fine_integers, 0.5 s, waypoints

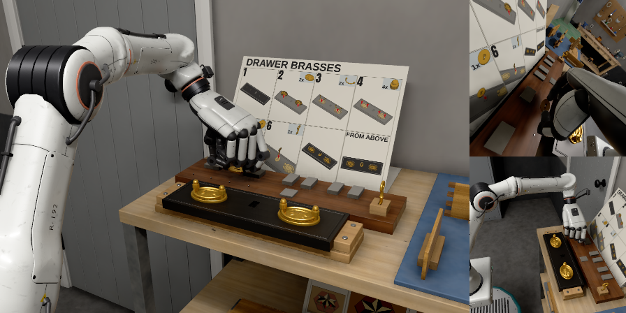R 672 29 52, 0 -1 -100, 3 -100 1, 17, tips 24 37 155, 25 89 157, 9 62 97, -14 58 86, -30 57 78. Base. Camera -158 -458 471, 80 47 -37, 50 -87 -3
67207,2893,5247,31357,514,31,1708,2358,3683,15488,2499,8863,15733,865,6180,9666,-1446,5824,8607,-3034,5707,7769,0,0,0

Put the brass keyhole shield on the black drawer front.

65532,1070,6983,31048,4880,-14,225,2380,4300,15288,2544,8359,15496,860,6185,9731,-1479,5865,8565,-2960,5695,7826,2,-1,-1
